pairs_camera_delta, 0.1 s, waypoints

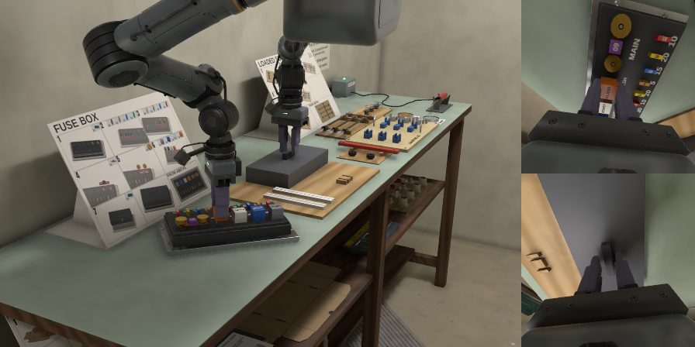R 82 -72 1953, -1 94 33, -88 -16 45, 26. L -90 79 1517, -1 95 32, -28 -31 91, 27. Base. Camera 649, 1 -95 -33

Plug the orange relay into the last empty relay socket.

R: position x=-1 y=+7 z=+3 rotation rx=-0.6 ry=-0.5 rz=+0.0 | L: position x=+0 y=+4 z=+0 rotation rx=+0.5 ry=-0.1 rz=+0.1 grip=-27 | base forward=+0 left=+1 turn_left=+0.0
